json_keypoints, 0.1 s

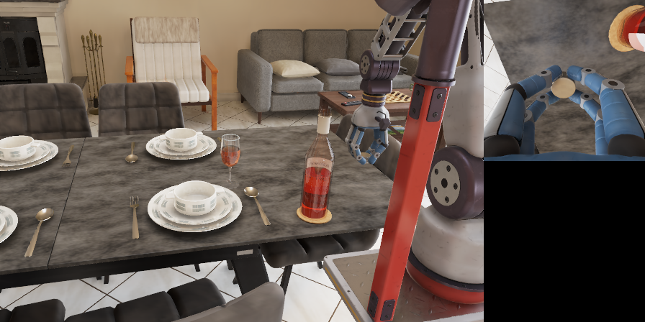R 707 -28 898, -1 0 -100, 6 100 0, 6, tips 20 -10 146, 18 11 146, -18 12 146, -18 -13 146. Base. Camera -209 543 1346, 88 -22 -42, -23 -97 3
{"arm": {"points": [708.0, -28.2, 1017.5, 705.7, -41.2, 897.5, 707.3, -15.6, 897.5], "thumb": [19.7, -10.4, 145.9], "index": [18.4, 11.3, 145.9], "middle": [-18.4, 12.4, 145.8], "ring": [-18.4, -12.7, 146.1]}, "base": [0.0, 0.0, 0.000]}

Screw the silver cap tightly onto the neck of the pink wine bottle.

{"arm": {"points": [696.1, -13.2, 1074.5, 694.8, -25.4, 954.4, 692.0, -0.2, 954.6], "thumb": [18.7, -11.4, 145.9], "index": [18.4, 10.5, 145.0], "middle": [-18.4, 11.7, 144.9], "ring": [-18.4, -11.0, 145.1]}, "base": [0.0, -0.2, 0.000]}
